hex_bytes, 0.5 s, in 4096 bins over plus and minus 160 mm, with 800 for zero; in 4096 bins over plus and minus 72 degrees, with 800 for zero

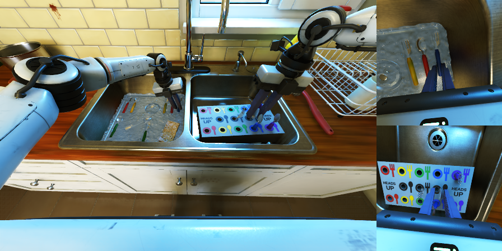R 241 335 313, -10 99 0, 99 10 -3, 26. L -53 472 487, 25 97 7, 97 -25 -5, 13. Base. Head 0 52. Camera 490, 0 79 62, 100 0 0

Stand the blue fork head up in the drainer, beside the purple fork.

8027BB5A78157F9801CBB7D17CA5837EC82B889FF6800800800800800
